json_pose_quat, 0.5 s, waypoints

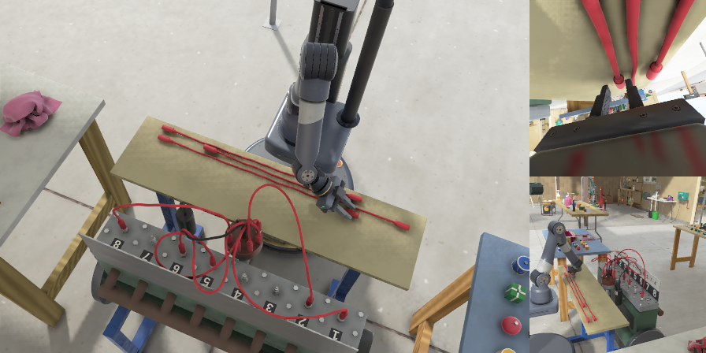R 348 269 25, 1 77 -64, -100 1 0, 30. Base. Camera 1100 217 1419, -47 -15 -87, -37 93 4
{"arm": {"position": [0.348, 0.269, 0.025], "rotation": [0.300, -0.637, 0.645, 0.298], "gripper": 0.030}, "base": [0.000, 0.000, 0.000]}

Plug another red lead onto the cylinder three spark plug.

{"arm": {"position": [0.348, 0.269, 0.017], "rotation": [0.300, -0.636, 0.646, 0.297], "gripper": 0.029}}
